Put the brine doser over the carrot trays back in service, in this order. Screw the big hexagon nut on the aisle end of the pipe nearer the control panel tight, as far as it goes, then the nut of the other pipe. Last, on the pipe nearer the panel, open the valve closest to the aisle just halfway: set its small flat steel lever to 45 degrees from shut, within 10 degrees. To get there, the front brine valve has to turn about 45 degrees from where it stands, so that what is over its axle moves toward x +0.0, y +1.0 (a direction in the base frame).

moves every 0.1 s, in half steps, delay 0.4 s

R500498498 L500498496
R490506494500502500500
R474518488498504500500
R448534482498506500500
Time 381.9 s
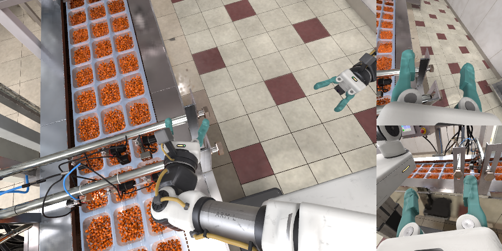C566 R587648329415507448448489585072e653586306 L487615301509529595600498491072e549560237

R426548478496508500500
R414558473496510500500 L500500498
R408564471496512500500
R410562471496512500500
R410562471496512500500
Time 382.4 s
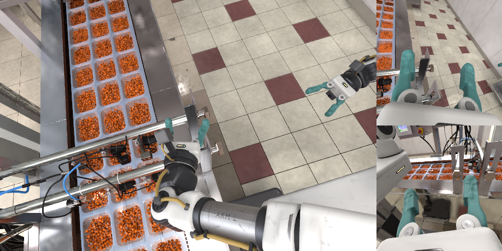C566 R577654326413506451451490587072e651590310 L487615301509529595600498491072e549560237

R412562471496512498500
R412562471496512498500
R410562471494512500500
R408564471494512500500
R410564471496512500500e460590518
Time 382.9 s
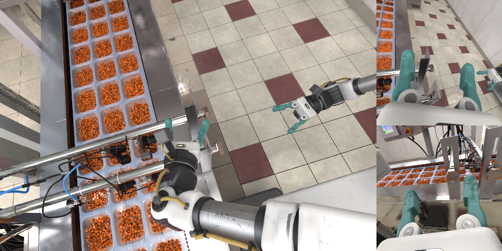C566 R554670320409503459459494591072e644605321 L487615301509529595600498491072e549560237

R410564471496512500500e456596510 Le498500500
R422554476496512500500e466592502
R442542482496510498500e482576496
R468526488e496554494
R488510496e500526496
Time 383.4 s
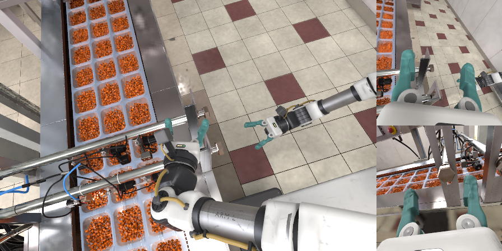C566 R531687313405500467467498594072e632628327 L487615301509529595600498491072e549560237

R500500500e504508498
hold
hold
hold
hold
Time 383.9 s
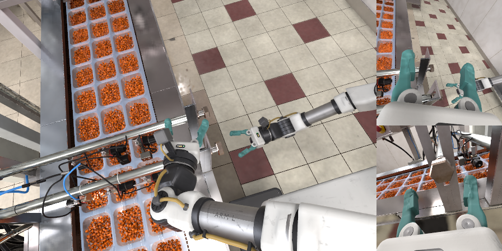C566 R522693310404500471471500596072e630639326 L487615301509529595600498491072e549560237

R502496496
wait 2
R500498498
R488498494
R472498492
R454500488
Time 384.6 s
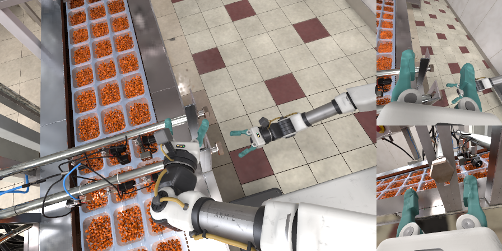C566 R522692310404501471471500596072e630639326 L487615301509529595600498491072e549560237

R444500486
R446500484
R454500488500502500460
R466500490500502500460
R476498494500500500460
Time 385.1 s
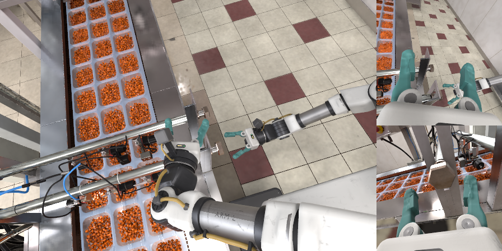C566 R512693308404500471471500596072e624642325 L487615301509529595600498491072e549560237

R488498496
R498498498500500500460
R500498496500500500490
R500498496500500500490
R500498496500500500490
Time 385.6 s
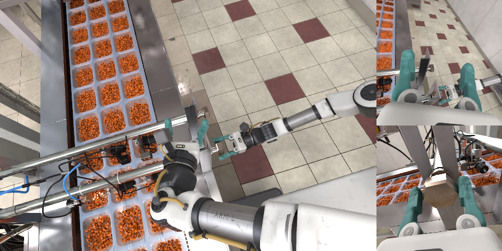C566 R505693306404500471471500596047e617644324 L487615301509529595600498491072e549560237

hold
L502498498
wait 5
R498498494
hold
hold
hold
R498498494488500498500
R498498494472500492500
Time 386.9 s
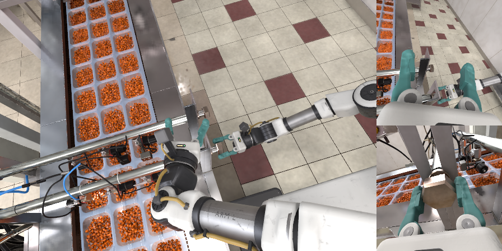C566 R505693306404500472472501596047e617644324 L487615301509529595600498491072e549560237

R498498494452500486500e494496500
R498498494438500482500
R498498494428498480500
R498498494426498480500
R498498494428498478500
R498498494428498478500
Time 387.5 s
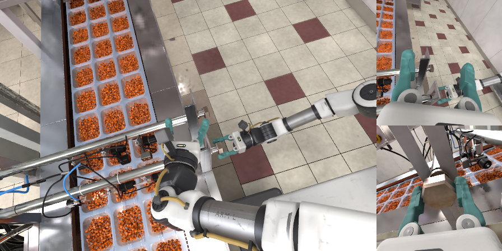C566 R505693306404500472473529592047e616644324 L487615301509529595600498491072e549560237

R498498494426498478500e490492500
R498498494426498478500
R498498494428498480500
R498498494430498480500
R498498494436498482500
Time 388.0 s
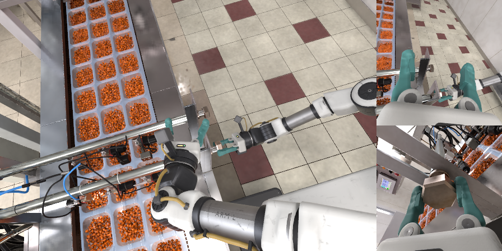C566 R505693306404500472482576562047e614641324 L487615301509529595600498491072e549560237

R498498494448498484500
R498498494466498490500
R498498496472500492500
R498498496476500492500
R498498496480500494500
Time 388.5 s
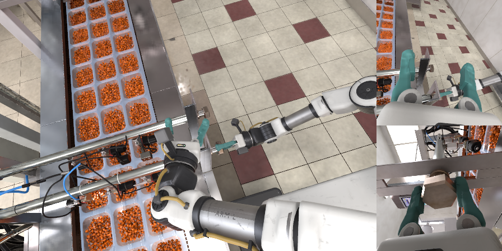C566 R505693306404500472500600502047e612638324 L487615301509529595600498491072e549560237

hold
hold
hold
R498498496484500496525
hold
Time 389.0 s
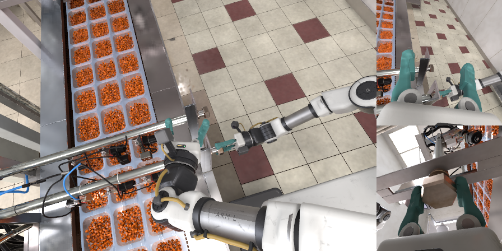C566 R505693306404500472501600495047e611638324 L487615301509529595600498491072e549560237

hold
hold
hold
hold
hold
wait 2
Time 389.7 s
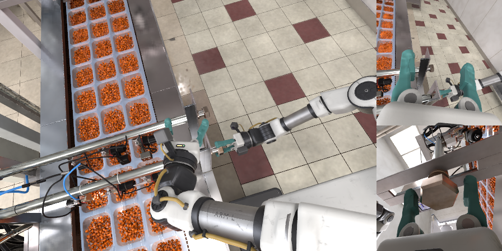C566 R505693306404500472503599489072e611638324 L487615301509529595600498491072e549560237

hold
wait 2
R506498500
hold
R504498500
hold
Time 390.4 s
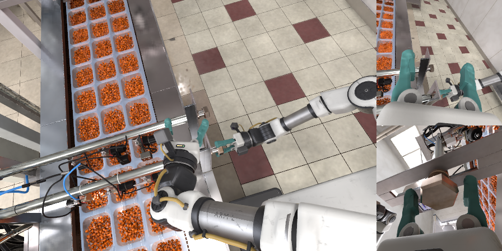C566 R505693306404500472503599488072e611638324 L487615301509529595600498491072e549560237

hold
R522498504
R546498512502502500500e534496508
R570500526510508506500e562500510
R578502538518516514500
R558510556526526520500
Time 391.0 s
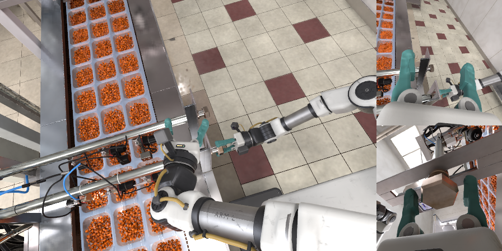C566 R506693306404500472503599488072e612637324 L487615301509529595600498491072e549560237

R524514572532532522500
R489520588536538522500
R467522596538540520500
R457522596538542516500
R459516592536542514500e458566470
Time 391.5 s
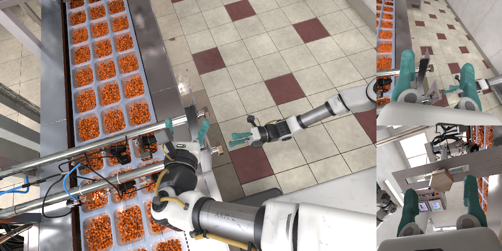C566 R520695318401492487491599506072e625642325 L487615301509529595600498491072e548560237

R474510568528536510500
R488504546520528506500
R496500522512516502500
hold
R502498498500502500500
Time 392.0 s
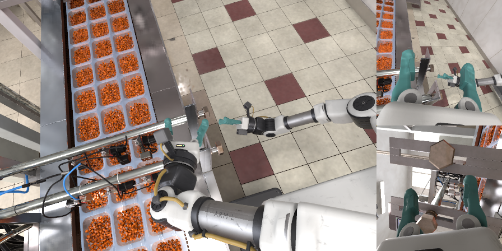C566 R511700342404477517485590542072e617658319 L487615301509529595600498491072e549560237

R502498498
hold
R494496500
R480492502
R464488506502500502500
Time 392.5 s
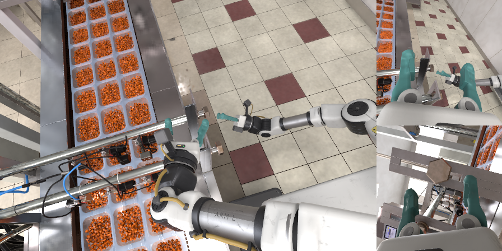C566 R510700344405475521487588545072e616660318 L487615301509529595600498491072e549560237

R452484510
R448484510504500500500
R450484510
R462488508502500500460
R474490504502500500460
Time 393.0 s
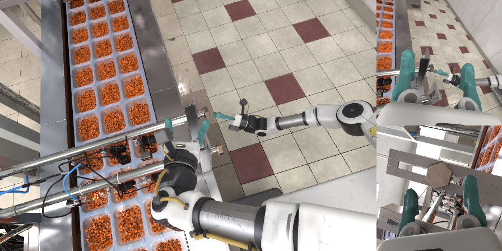C566 R504698345406474520486588546072e609660316 L487615301509529595600498491072e549560237

R484492502500502500460
R494494500500502500500
R500496498500500500460
R504496498500500500460
R504496498500500500490
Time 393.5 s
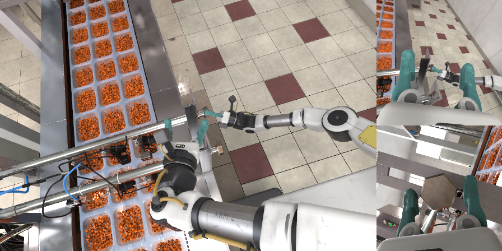C566 R494695347406474520486587547066e599660312 L487615301509529595600498491072e549560237

R504496498500500500490
R504496498500500500490
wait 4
R504498498492500498500
R504498498482500496500
R502500498470500492500
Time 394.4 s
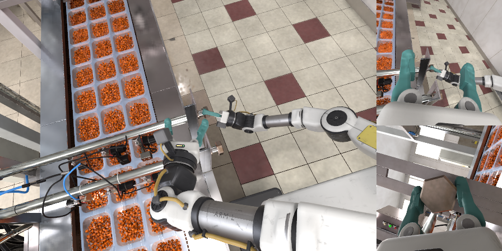C566 R494695348406474520487587547048e599660312 L487615301509529595600498491072e549560237

R502500498462500490500e528488520
R502500498460498488500
R504502498460498488500
R504502498460498488500
R504502498460500488500
R504502498460500488500
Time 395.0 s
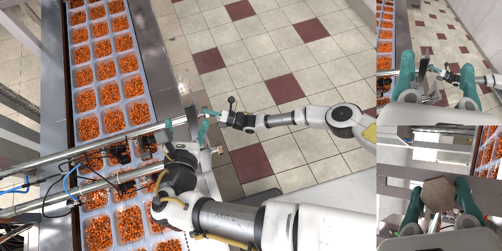C566 R494696348404484525492595529048e604657316 L487615301509529595600498491072e549560237

R504502498458500488500e516488512
R504502498458500488500
R504502498460500488500
R504502498460498488500
R504502498460498488500
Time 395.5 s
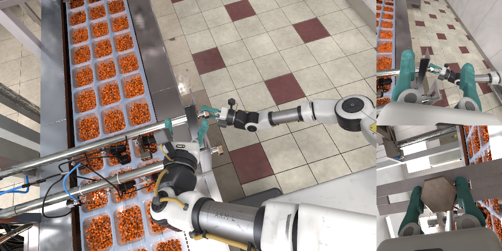C566 R494696348404502527501600496048e609653319 L487615301509529595600498491072e549560237

R504502498460498488500e508488506
R504502496460500486500
R504502496460500486500
R504502496460498486500 L502498498
R504502496460498488500
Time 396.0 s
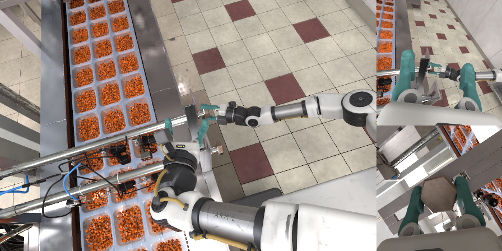C566 R494697348405520523510592462048e611649321 L487615301509529595600498491072e549560237

R504502496464498488500
R504502496466498488500
R504502496470498490500
R502504494474498492490
R502504496472500492490
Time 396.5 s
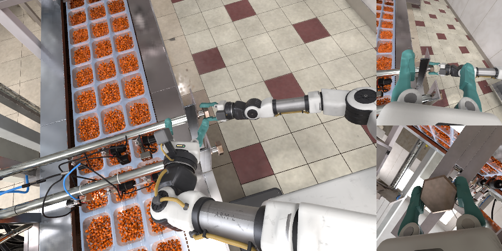C566 R494698347408537512519570431048e612650321 L487615301509529595600498491072e549560237

R502506496474500492490
R502506498478500492490
R502506498482500494500
hold
hold
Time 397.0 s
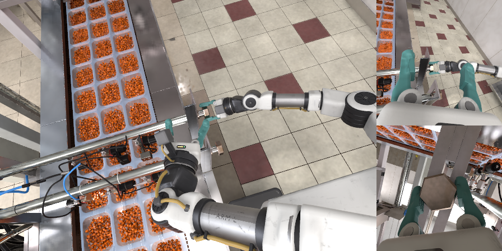C566 R494698347411546499525547415049e610651320 L487615301509529595600498491072e549560237

hold
hold
hold
R502504498488500492524
hold
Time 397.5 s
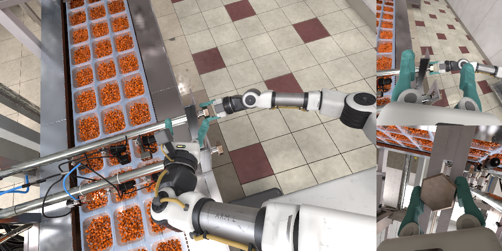C566 R494698347411546498525544414048e610652320 L487615301509529595600498491072e549560237

hold
hold
hold
hold
hold
hold
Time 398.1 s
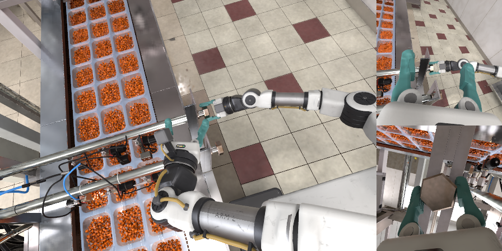C566 R494698346412547497525542413062e610652320 L487615301509529595600498491072e549560237

R502498498500500500500
hold
hold
hold
R514492498 L484512498500496496500
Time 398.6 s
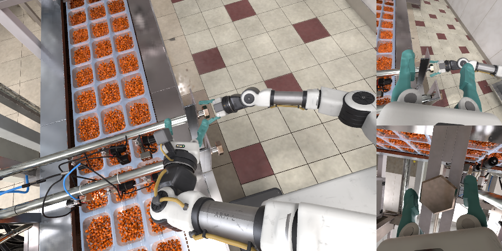C566 R494698347413549496526539412072e609651320 L487615301509529595600498491072e549560237

R528486500 L462530496498490492500
R544476500 L434552492498482486500
R554468500 L416570485496474482500
R560466500 L410582475496468476500
R562464500 L412588465496464472500
R562464500 L422590456498460470500
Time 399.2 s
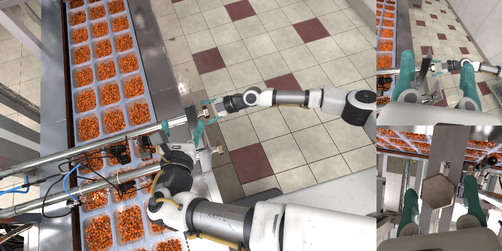C566 R499696347413549496526539412072e615649322 L479621301505530595600493497072e539560237

R560464500 L430594448500456468500
R550470500 L438596442504452466500
R536478498 L444598438506450466472e422540478
R520488498 L456598436508448464500e428544474
L464594436512448464500
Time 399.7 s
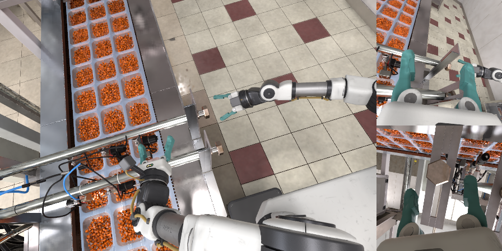C566 R512689347413549496526539412072e631641326 L460641294487532594593471523072e515565235

L474590442516448466500
L478588446518446466500
L484586452520446468500
L488584458524448470500
L492582466526448472500e448578472
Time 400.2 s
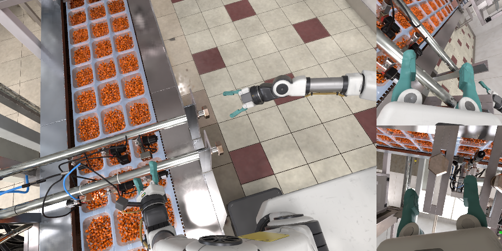C566 R518685348413549496526539412072e635639325 L447665279458532585563443553048e496577229

L492582474528448474500
L494580486532448476500
L496576496532450480500
L496560502528460486500e472586488
L498544506520470490500e484570488
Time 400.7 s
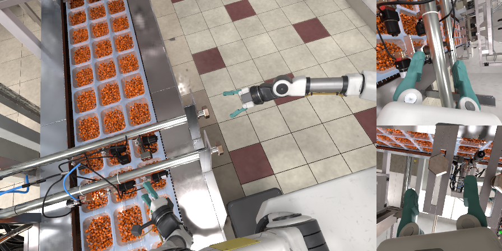C566 R518685348413549496526539412072e635639325 L443687269432531567519419556044e483596223

L500522504512484494500e492538496
R504498498 L504506500504494498500
hold
hold
hold
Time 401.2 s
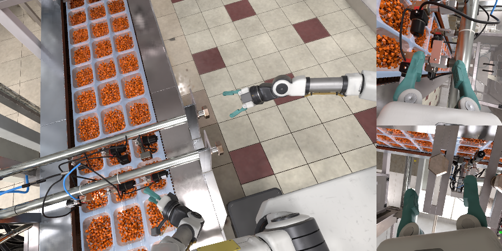C566 R518685348413549496526539412072e635639325 L441704269417528548490407536044e476615220

hold
hold
L504496498
hold
hold
L502496498
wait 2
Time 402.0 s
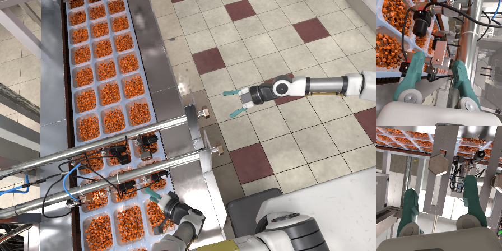C566 R518685348413549496526539412072e635639325 L441703269416528547490407536044e476614220

L490502506
L478506512
L464508520
L456510524
L456510524
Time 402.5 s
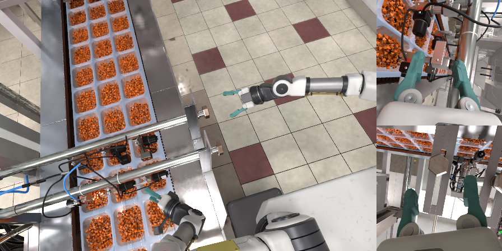C566 R518685348413549496526539412072e635639325 L441703269416528547490407536044e476614221

L462508520500500500460
L472504516500500500460e498510504
L482502510500500500460e498512504
L492500504e500506500
Le500500500
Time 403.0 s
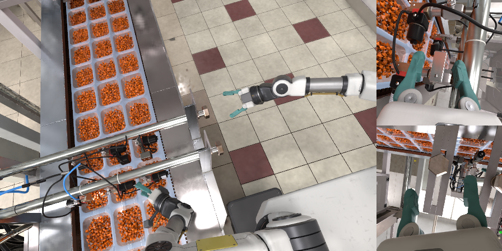C566 R518685348413549496526539412072e635639325 L429707276416528547490407536044e475617225

L502498498500500500472
L504498498
hold
hold
hold
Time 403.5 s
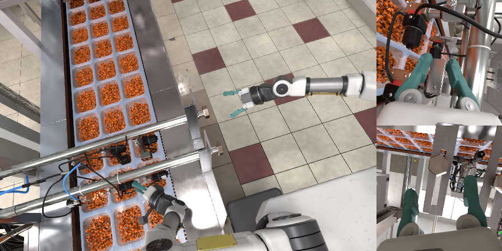C566 R518685348413549496526539412072e635639325 L427707277416528547490408537022e475619225

hold
L504502498504500490500
L504504498506500482500
L504508498510498472500
L506510498512498464500
L508512498512498460500
L508512498512498462500
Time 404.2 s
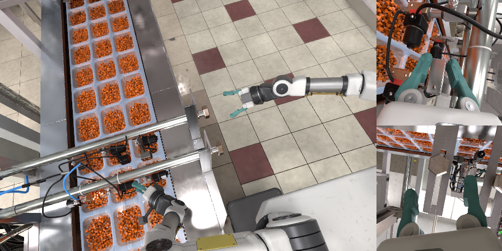C566 R518685348413549496526539412072e635639325 L427708277419533548483408535022e475617225

L510512500514498462500e506492476
L510512500514500460500e508492468
L512510500514500460500e508498468
L512510500512498462500e508504466
L514510502512498464500e508510462
